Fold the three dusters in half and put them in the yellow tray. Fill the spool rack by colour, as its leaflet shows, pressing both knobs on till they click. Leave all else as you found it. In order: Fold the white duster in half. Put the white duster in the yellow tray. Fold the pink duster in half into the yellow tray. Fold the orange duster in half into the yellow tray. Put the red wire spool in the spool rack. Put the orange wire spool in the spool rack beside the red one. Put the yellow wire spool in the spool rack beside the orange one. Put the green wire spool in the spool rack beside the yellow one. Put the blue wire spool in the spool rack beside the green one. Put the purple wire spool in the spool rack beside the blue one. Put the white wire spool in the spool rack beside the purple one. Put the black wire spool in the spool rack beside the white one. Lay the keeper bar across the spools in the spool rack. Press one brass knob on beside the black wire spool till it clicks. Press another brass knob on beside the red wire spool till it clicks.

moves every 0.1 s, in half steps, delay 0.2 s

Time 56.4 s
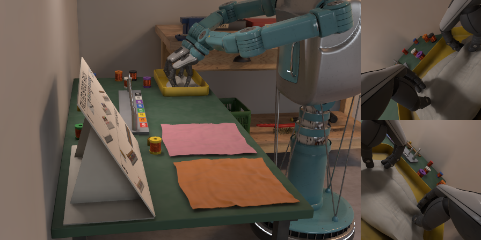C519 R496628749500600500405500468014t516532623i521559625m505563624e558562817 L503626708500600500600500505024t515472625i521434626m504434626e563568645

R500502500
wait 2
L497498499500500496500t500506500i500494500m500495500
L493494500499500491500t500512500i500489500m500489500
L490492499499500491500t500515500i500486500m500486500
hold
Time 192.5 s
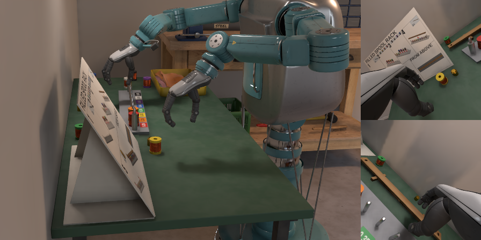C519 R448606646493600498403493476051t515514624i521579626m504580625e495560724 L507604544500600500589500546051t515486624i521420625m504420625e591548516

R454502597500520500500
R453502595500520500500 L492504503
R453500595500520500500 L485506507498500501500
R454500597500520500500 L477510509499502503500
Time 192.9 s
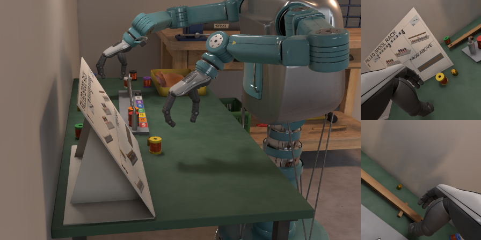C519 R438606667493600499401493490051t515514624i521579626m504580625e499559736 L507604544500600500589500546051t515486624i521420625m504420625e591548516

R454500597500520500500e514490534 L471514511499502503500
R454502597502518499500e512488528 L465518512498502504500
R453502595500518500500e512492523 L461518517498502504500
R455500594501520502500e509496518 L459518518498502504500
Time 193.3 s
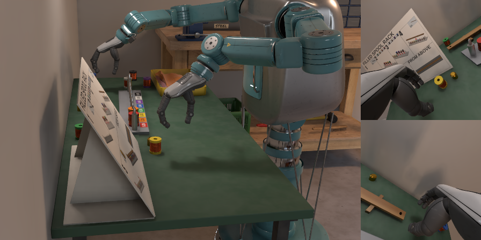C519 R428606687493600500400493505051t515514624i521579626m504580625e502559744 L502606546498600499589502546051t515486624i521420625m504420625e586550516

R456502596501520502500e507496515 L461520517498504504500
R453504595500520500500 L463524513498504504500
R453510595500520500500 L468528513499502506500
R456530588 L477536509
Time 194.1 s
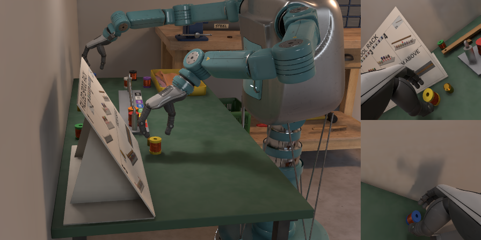C519 R409612726494600501404494527051t515514624i521579626m504580625e504559747 L489617551494600497590507543051t515486624i521420625m504420625e572557519

R498540501 L502518499
R500522500 L501508497
L500502500
hold
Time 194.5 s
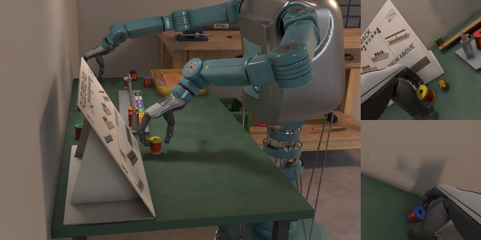C519 R407623729493600502404493527051t515514624i521579626m504580625e503564744 L489623551494600497590507543051t515486624i521420625m504420625e571559520

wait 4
L501500502
hold
hold
hold
Lt500493500i500505500m500505500
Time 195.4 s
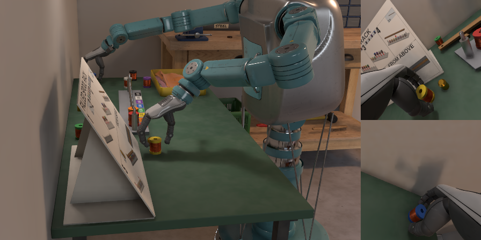C519 R407624729493600502404493527051t515514624i521579626m504580625e503564743 L489623551493600497590507543051t515486624i521420625m504420625e571559520

hold
Li500505500m500505500
Lt500495500i500505500m500505500
Lt500496500i500504500m500505500
Lt500496500i500504500m500505500
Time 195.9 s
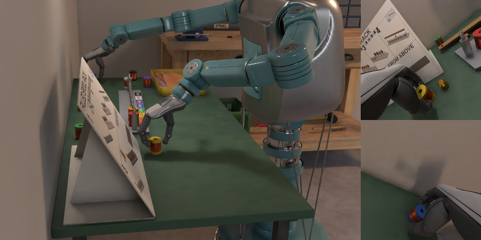C519 R407624729493600502404493527051t515514624i521579626m504580625e503564743 L489623551493600497590507543039t515480624i521425625m504425625e571559520

Lt500496500i500504500m500505500
Lt500496500i500504500m500499500
Lt500496500i500505500m500498500
Lt500498499i500501499m500502499
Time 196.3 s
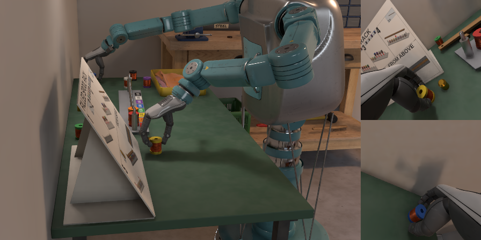C519 R407624729493600502404493527051t515514624i521579626m504580625e503564743 L489623551493600497590507543030t515475625i521430625m504430626e571559520

Lt500493498i500504499m500505499
hold
Lt501494499m500503500
Lt501493498i500504499
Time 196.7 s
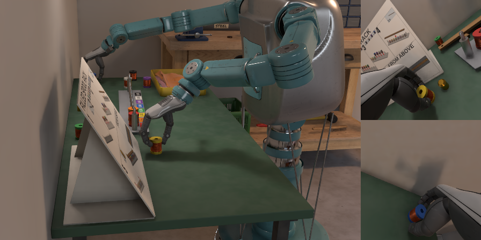C519 R407624729493600502404493527051t515514624i521579626m504580625e503564743 L489624551494600497590507543028t515474624i521431625m504431625e571559520

Lt501492498i500505499m500503499
hold
Lt500491498i500506499m500504499
hold
Lt500490498i499506499
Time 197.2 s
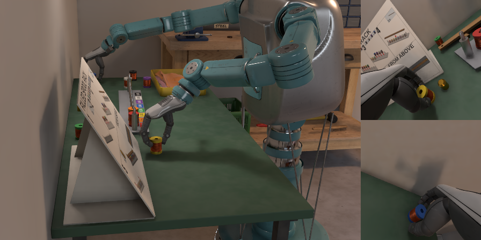C519 R407624729493600502404493527051t515514624i521579626m504580625e503564743 L489623551494600497590507543028t516474624i521431625m504431625e571559520

L500498500
L500486500
L502468499t501489498
L503446501
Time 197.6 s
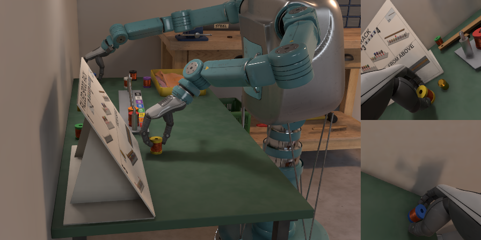C519 R407624729493600502404493527051t515514624i521579626m504580625e503564743 L489623551494600497590507543027t515474624i521432625m504431625e571559520

L503430508i500507498e504470495
L498426527500504500500t501488497i500508498m501505498
L490432549499508498500
L482452570499510498500
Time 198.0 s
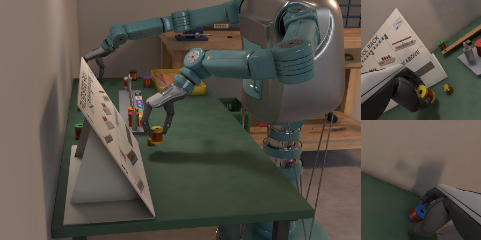C519 R407624729493600502404493527051t515514624i521579626m504580625e503564743 L489614552493600497590507543027t515473624i521431625m504431626e572555519

L474470584500512500500
L473484590500514500500e429502530
L471488591500514500500e426500536
L470490592500514500500e426500541
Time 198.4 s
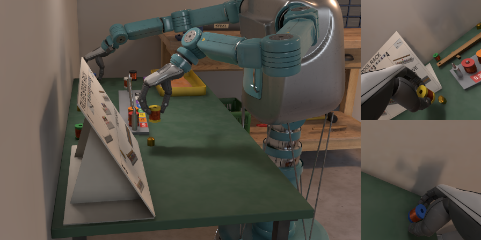C519 R407624729493600502404493527051t515514624i521579626m504580625e503564743 L486603565494600497593507537027t515474624i521432625m504431625e563553522

L469492590500514500500e430502546
L468494588500514500500e433504551
L465496588501514502500e436504556
L463500589501514502500e440504558
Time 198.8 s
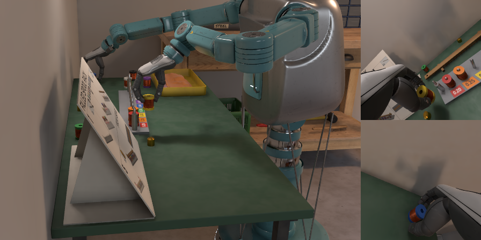C519 R407624729493600502404493527051t515514624i521579626m504580625e503564743 L480601584494600498596507527027t515474624i521432625m504431625e548554530

L460504588500514500500e442506562
L459504586500514500500e446506564
L460504584501514502500e453504564
L467510572501510502500
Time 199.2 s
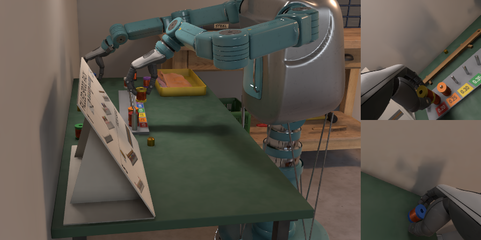C519 R407624729493600502404493527051t515514624i521579626m504580625e503564743 L472601603493600498598507517027t515474624i521432625m504431625e535555543

L475518558501508502500
L484524538
L490524522
L497514511
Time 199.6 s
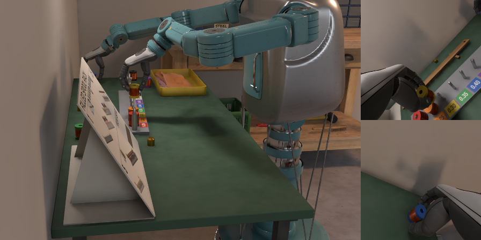C519 R407624729493600502404493527051t515514624i521579626m504580625e503564743 L465603618493600499599507510027t515474624i521432625m504431625e527556555

hold
L500500500
hold
hold
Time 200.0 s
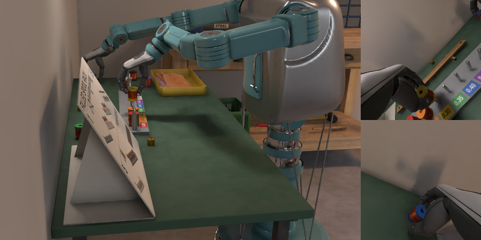C519 R407624729493600502404493527051t515514624i521579626m504580625e503564743 L464607621493600499599507509027t515474624i521432625m504431625e526558558

L500502500
L500506500
L499510498
L499510498
L499510498
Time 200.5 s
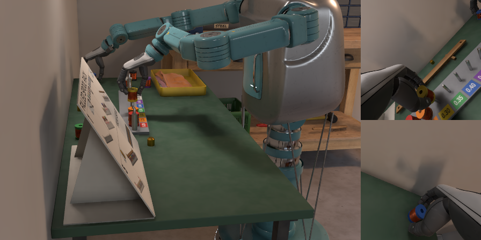C519 R407624729493600502404493527051t515514624i521579626m504580625e503564743 L464608621493600499599507509027t515474624i521432625m504431625e526559558

L500510500
L500510500
L500510500
L500512500
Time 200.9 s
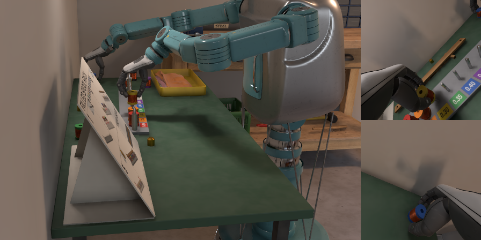C519 R407624729493600502404493527051t515514624i521579626m504580625e503564743 L464610621493600499599507509027t515474624i521432625m504431625e526560558

L500512500
L500512500
L500510500
L500510500
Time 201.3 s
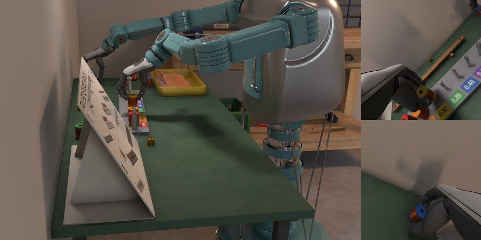C519 R407624729493600502404493527051t515514624i521579626m504580625e503564743 L464612621493600499599507509027t515474624i521432625m504431625e526561558

L500510500
L500512500
L502512499e498498501
L502512499
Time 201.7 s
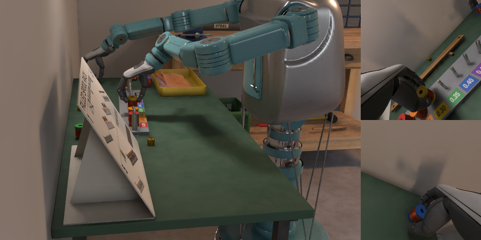C519 R407624729493600502404493527051t515514624i521579626m504580625e503564743 L464615621493600499599507509027t515474624i521432625m504431625e526563558

L499510498
L499510498
L500510500
L500512500
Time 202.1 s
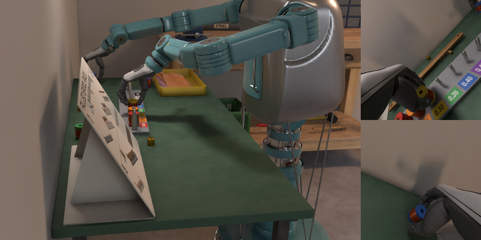C519 R407624729493600502404493527051t515514624i521579626m504580625e503564743 L464617621493600500599507509027t516474624i521432625m505432625e526563558

L500512500
L500512500
L500510500
L500508500
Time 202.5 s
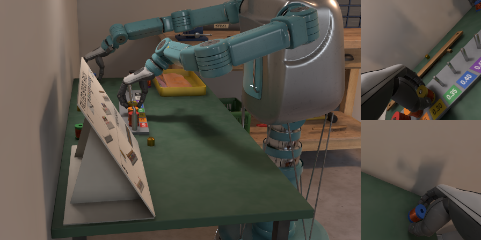C519 R407624729493600502404493527051t515514624i521579626m504580625e503564743 L464620621493600499599507509027t516474624i521432625m505432625e527565559

hold
hold
L500500500
hold
hold
hold
L500500500
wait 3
Lt501491498i500505499m500503499
Lt500497500i500501500m500501500
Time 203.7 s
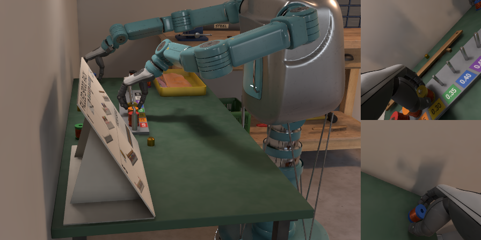C519 R407624729493600502404493527051t515514624i521579626m504580625e503564743 L464620621493600499599507509027t516473624i521432625m504431625e527565559

Lt500501500i500499500m500499500
Lt500501500i500499500m500499500
Lt500502500i500498500m500498500
Lt500502500i500498500m500497500
Lt500507500i500494500m500494500
Lt500509500i500493500m500493500
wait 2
